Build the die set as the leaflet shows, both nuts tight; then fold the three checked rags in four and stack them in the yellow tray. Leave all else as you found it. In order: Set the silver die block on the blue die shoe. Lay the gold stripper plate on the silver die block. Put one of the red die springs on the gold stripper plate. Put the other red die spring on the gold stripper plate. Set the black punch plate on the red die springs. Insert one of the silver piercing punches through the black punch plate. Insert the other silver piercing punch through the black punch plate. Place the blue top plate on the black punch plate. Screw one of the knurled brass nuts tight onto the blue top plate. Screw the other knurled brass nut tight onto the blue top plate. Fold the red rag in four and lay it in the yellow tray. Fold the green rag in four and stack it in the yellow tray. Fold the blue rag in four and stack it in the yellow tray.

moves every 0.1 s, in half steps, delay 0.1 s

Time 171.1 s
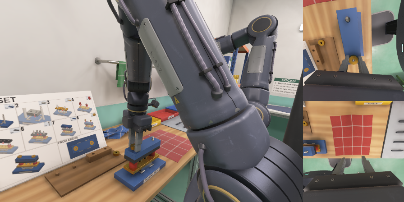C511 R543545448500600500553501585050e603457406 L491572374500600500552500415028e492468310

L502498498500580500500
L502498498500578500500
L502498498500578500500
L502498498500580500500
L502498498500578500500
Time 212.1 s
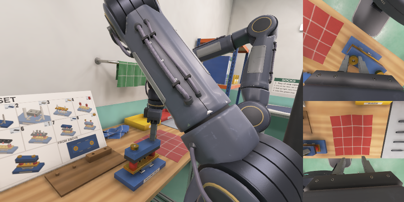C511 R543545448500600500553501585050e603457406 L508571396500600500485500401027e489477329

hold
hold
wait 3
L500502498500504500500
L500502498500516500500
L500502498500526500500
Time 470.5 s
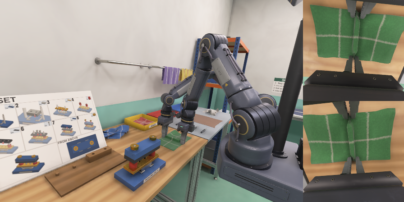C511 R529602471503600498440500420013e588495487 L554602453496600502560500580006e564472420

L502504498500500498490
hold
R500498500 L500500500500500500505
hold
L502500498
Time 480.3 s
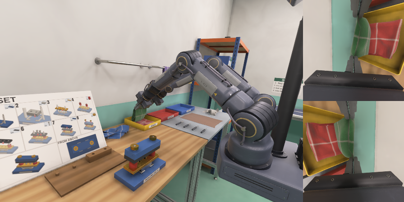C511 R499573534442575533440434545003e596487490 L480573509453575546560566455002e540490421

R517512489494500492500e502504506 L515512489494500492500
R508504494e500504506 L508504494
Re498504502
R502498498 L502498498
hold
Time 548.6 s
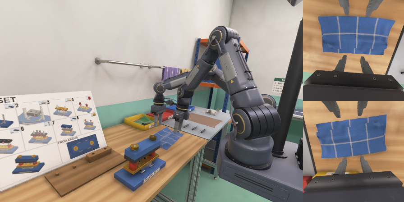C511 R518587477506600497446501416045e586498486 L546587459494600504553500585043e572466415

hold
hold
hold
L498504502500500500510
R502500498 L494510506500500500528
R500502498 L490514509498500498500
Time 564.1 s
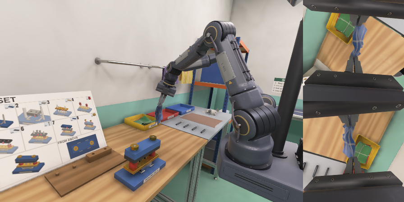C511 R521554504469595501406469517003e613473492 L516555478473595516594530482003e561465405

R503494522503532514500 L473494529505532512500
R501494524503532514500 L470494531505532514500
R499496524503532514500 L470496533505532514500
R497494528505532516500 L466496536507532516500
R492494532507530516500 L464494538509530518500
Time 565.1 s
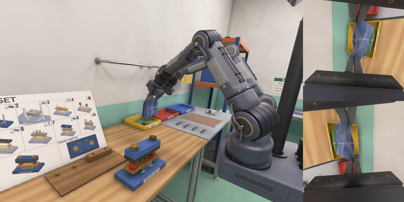C511 R513552523446579529437439548003e612470485 L496553500458580543564560451003e552472411

R483496523508500508500 L481496517507498510500
R493496512504500504500 L490496505
hold
L498500494
hold
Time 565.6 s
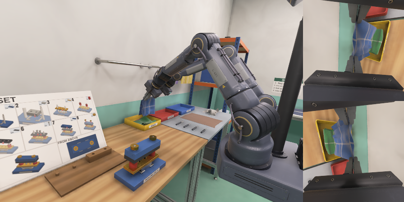C511 R510552525443576531439435546003e610471485 L493552503455576546561564454003e553473413

R504500502
hold
hold
hold
hold
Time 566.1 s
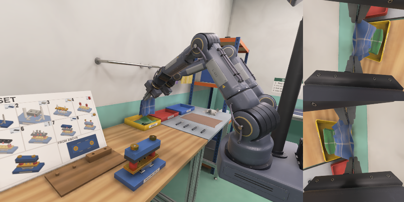C511 R510552526443576531439435546003e610471485 L494553503455576546561564454003e553473413

hold
hold
hold
hold
hold
R498504508502500502500 L492504500500498502500
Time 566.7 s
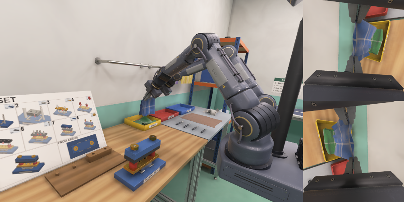C511 R510552526443576531439435546003e610471485 L494553503455576546561564454003e553473413

R489510513504500504500 L484510507502498504500
R481516521506500504500 L473516515504498508500
R473520527508502506500 L465518518505498510500
R468524530510502508500 L463522522505498510500
R466524532510500508500 L459524524507498510500
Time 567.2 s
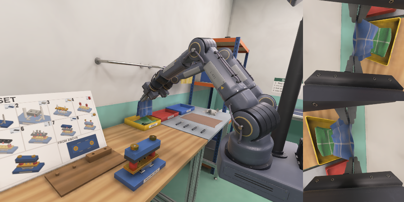C511 R503557531439571535443430543003e604477486 L487557508450572549557570456003e552479420

R466524534510500508500 L459524526507498510500
R466524534509500510500 L459524526509498512500
R464522536511502513500 L457522526509498514500
R464518536511502513500 L459518526509498512500
R466514532509500510500 L461512522507498510500
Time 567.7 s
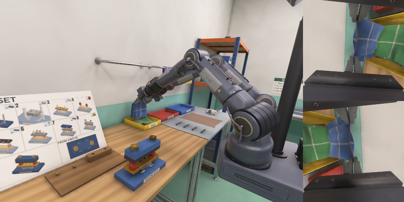C511 R493563540432561541451421537003e594487486 L476563517443562554549578462003e550489430

R473510527508500508500 L467508518507500510500
R481504521506502506500 L475504513506498508500
R489502515504502504500 L482502505504498506500
R498500510 L490500500
R502500504502500500500
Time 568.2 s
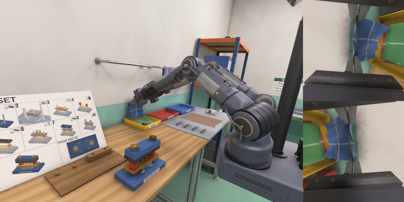C511 R487565544429556543455417534003e589493487 L470565521440556557544583465003e549496434

hold
hold
hold
hold
hold
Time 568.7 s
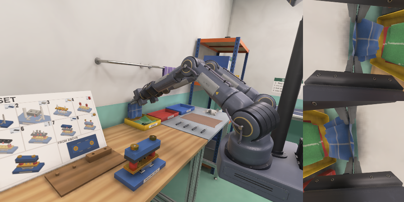C511 R487565544429556543455417534003e589493487 L470565521440556557544583465003e550496434

hold
R514504497498502496500 L505502486498496496500
R522508491496502492500 L515506481494496492500
R531512484493502490500 L523510473493498488500
R537516478489502485500 L530516467489498485500
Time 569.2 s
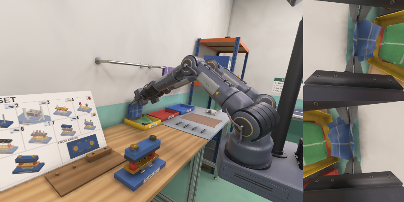C511 R490566542432560541452420537003e591491487 L473567519442561555549579463003e549493431

R541522474487502481500 L534520466487498483500
R543526474487500479500 L538526466485498481500
R539528476487500481500 L534526468487498481500
R533524480489500485500 L527522471489498485500
R527518487493500488500 L519518477491498490500
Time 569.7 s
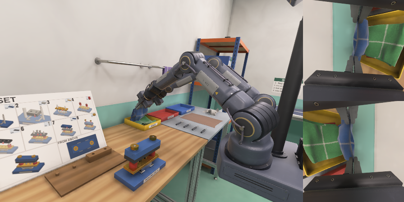C511 R499573535442574533441433545003e596488491 L482573512452574547560567455003e545490426

R520512493494500492500 L513512483494498492500
R512506497
L500500492498498498500
hold
L500500492498498500500
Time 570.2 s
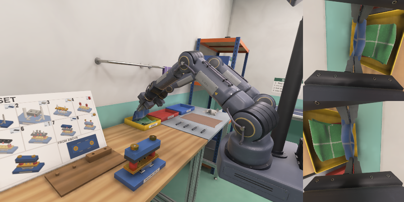C511 R501575533444577531439436547003e597487492 L484574511455577546562563454003e544490425

hold
hold
L498498494
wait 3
R512506497498502494500 L505506488496498496500
R518512491495502490500 L513512483492498492500
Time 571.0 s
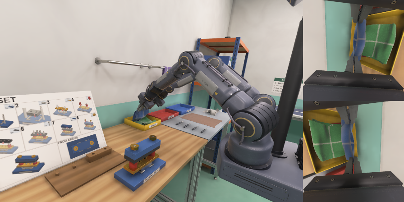C511 R501575533444577531439437547003e597487492 L484575511455577545562563453003e544490425

R525518485491500486500e502506508 L519518477489498487500
R531524482489500483500 L525524473487498485500
R535530480487500481500 L529530471485498483500
R537532480485500479500 L532532470485500479500
R533538480483500477500 L527538471483500477500
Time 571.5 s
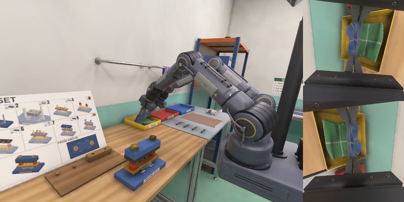C511 R509582528457588522430452554003e597489495 L491582505468588536570548447003e541492423

R529540481485500477500 L523542475483498479500
R525538487487500479500 L519540479485498483500
R520532491489500483500 L515532481487498485500
R516524493491500488500 L511524485489498487500
R512516495492500492500 L507516488492498492500
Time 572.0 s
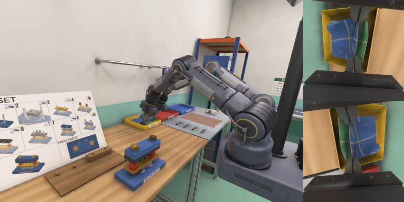C511 R513591524471595512424469558003e595495498 L496591502481595526576531443003e536498424

R508508498 L502508492
R506502500500500496500
hold
hold
L500498494
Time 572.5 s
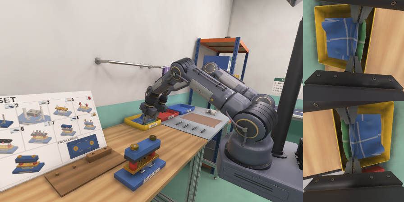C511 R514593524474596510424473559003e594496498 L497593501483596524577528442003e536499424

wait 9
R502498498500500500500 L502498498500500500500
hold
hold
hold
R502498500500500500511 L500498498500500500511
hold
hold
L502498496
hold
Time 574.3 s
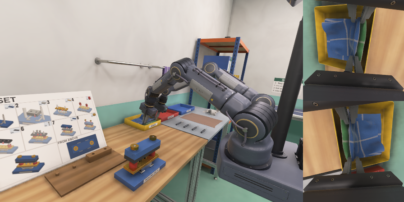C511 R514593524474596510424473559014e594496498 L496593501483596524577528442014e536499424

hold
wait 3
R510494495498498500500 L508494492496498498500
R516488491496496498500 L513488485494498496500
R516472493 L513472487
R510458493500500500503 L508458490498500498503
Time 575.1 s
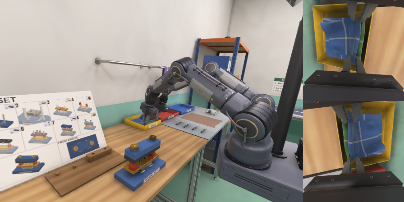C511 R516591523475596508423475558014e597493499 L498591499485596521578525442014e537497423

R506448494 L506448494
R508444496498500500514 L504444492502502500514
R512446499498498502500 L503446486504502500500
R518446501498498504508 L501446480504502498508
R518452501496498506500 L501452480504502498500
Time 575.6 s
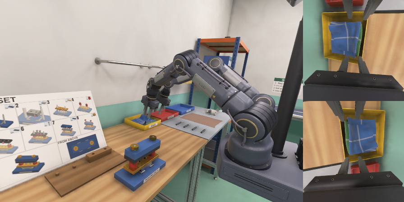C511 R518577522473596507423474558035e603485498 L499577497486596523577526442035e538489417

R516460503496500504504 L501460484504500498504
R510472502498500502500 L501472488504500498500
R506482498500498502500 L500482490
R504490498 L500490494
hold
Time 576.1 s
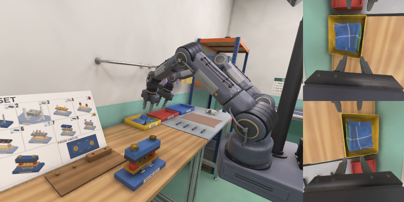C511 R521569523470595505423473557040e608482499 L499569494487596526577526442040e538485412

R502498500
hold
hold
hold
R514494491500500500505 L509494484500500500505
R529488481500500500514 L520488469500500500514
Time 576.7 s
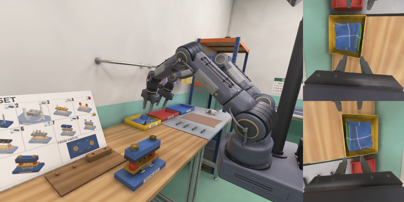C511 R522569522470595505423473558040e609481499 L499569493487596526577526442040e538484411

R543480474500502498500 L528480455500500500500
R554476469498502496523 L535476446498500498525
R560472463 L539474436
R564472461500500498511 L541472432498500498524
R568472459500500496500 L544470430
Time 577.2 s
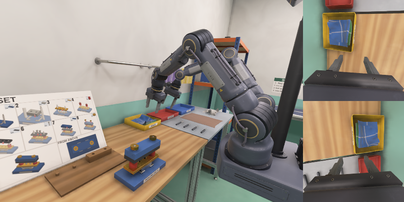C511 R537562514472596505423474559077e621470495 L509563478488596525577525442077e544472398

R566472459498500496511 L545472432496502498511
R566472461498502496500 L543472432
R568472461498502496511 L543472432496500498511
R568472459 L544472430
R566472459500500496508 L546472430496500498508
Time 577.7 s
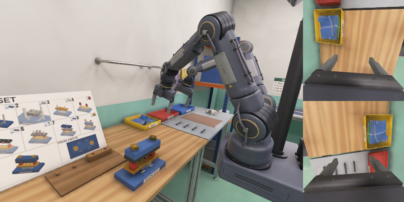C511 R554555504475597504423477560099e638461488 L520555459489597523577523441099e553463381

R560474465500500496500 L539474438
R547478472498500496503 L533480450498500500503
R535486480 L524486465
R525490485 L517490477498502498500
R512494491 L509494488
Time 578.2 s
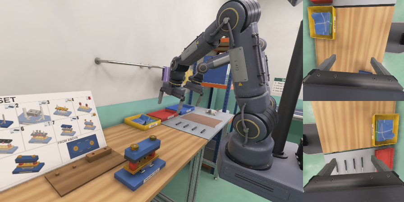C511 R566550497477597504423479560110e649458484 L528550447490597521577521440110e560459370

hold
hold
hold
L502498498
hold
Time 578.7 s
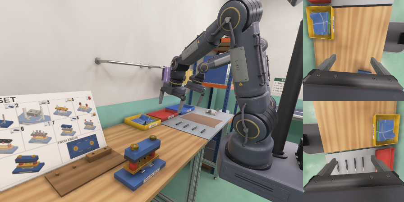C511 R566550496477597504423479560110e649458484 L528550447490597521577521440110e560459369

hold
hold
hold
hold
hold
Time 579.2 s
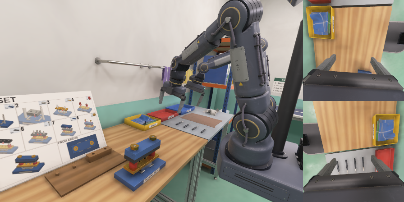C511 R566550496477597504423479560110e649458484 L528550447490597521577521440110e560459369

done
